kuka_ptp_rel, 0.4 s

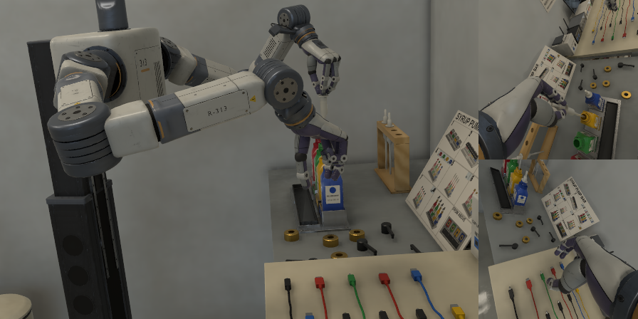R joints 65 63 -59 98 94 -65 -23, 560 -280 271, 0 1 -100, 61 79 1, 53, tips 15 13 124, 24 81 126, 7 81 125, -10 40 66, -21 39 59. L joints 51 48 -22 113 70 -94 9, 527 240 359, 0 -2 -100, -83 56 -2, 6, tips 15 -33 124, 25 -52 126, 6 -56 125, -10 -43 56, -22 -42 51. Torso joints 735. Base. Camera 667 -1284 587, -24 94 -26, 97 23 -9

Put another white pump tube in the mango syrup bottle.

L: PTP_REL {A1 -10.58, A2 1.37, A3 -0.45, A4 1.37, A5 -4.68, A6 8.66, A7 -2.58}
L: GRIP(0.0)
